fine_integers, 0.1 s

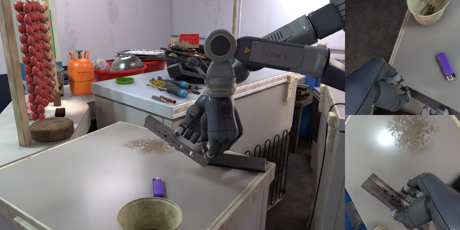R 674 14 98, 53 78 -33, 23 -50 -83, 27, tips 17 27 124, 20 69 126, 3 68 126, -13 67 122, -28 64 109. L 608 70 90, 19 -46 -87, 27 -83 50, 3, tips 15 -33 124, 16 -59 126, 7 -44 69, -10 -41 61, -21 -40 55. Camera 682 740 402, 0 -95 -32, -100 0 0
67366,1407,9759,-19704,1027,-7246,2661,1735,2667,12406,2000,6860,12560,330,6796,12578,-1261,6745,12157,-2751,6383,10936,60812,6981,9003,25945,4256,1599,320,1483,-3347,12398,1558,-5941,12568,677,-4394,6869,-1021,-4099,6083,-2123,-4031,5511

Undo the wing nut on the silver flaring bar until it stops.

67334,1432,9866,-19692,1033,-7250,1142,1908,6190,10911,2031,4676,11848,447,5573,12115,-1173,6243,12004,-2744,6422,10937,60845,6989,8919,25945,4169,1619,199,1593,-3403,12386,1563,-5827,12542,672,-4405,6883,-1021,-4099,6088,-2096,-3974,5537
